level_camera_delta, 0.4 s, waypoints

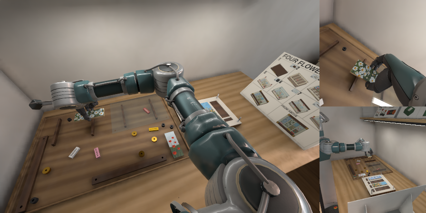R -329 449 384, -1 100 1, -29 -1 96, 43, tips 15 16 124, 24 74 125, 6 74 125, -10 41 57, -22 41 52. Base. Head -38 46. Camera 559, 0 72 69, 100 0 0

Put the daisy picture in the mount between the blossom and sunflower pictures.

R623499516499460500485t501513498i499493499m500493498r500500500l500501499 B500500500
